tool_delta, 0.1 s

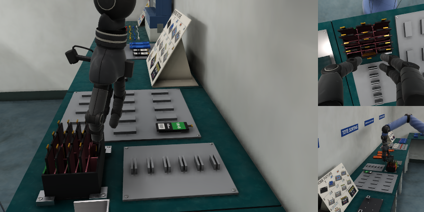R -121 300 605, -16 99 4, 15 -1 99, 49, tips 0 -37 177, 15 35 178, -15 35 178. Camera 416, 0 39 92, 100 0 0

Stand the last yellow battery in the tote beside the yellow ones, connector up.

R508515488489490498501t500499500i500500500m500500500
